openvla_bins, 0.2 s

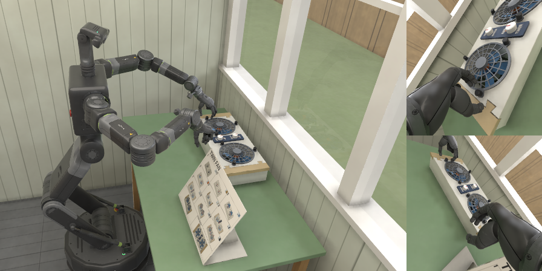R -10 36 1740, -6 84 54, 68 -36 64, 30, tips 15 25 124, 23 69 125, 7 69 125, -10 41 66, -22 40 59. L 20 -124 2178, -4 80 60, -97 -17 16, 52, tips 15 -14 124, 23 -80 125, 6 -81 125, -10 -40 66, -21 -40 59. Base. Camera 2006, 6 -84 -54

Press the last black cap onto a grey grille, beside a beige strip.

128 128 128 128 128 128 79 128 128 128 128 128 128 128 128 128 128 128 128 128 128 128 114 111 121 127 127 129 186 128 131 128 128 126 128 128 126 128 128 128 128 128 128 128 128 128 128
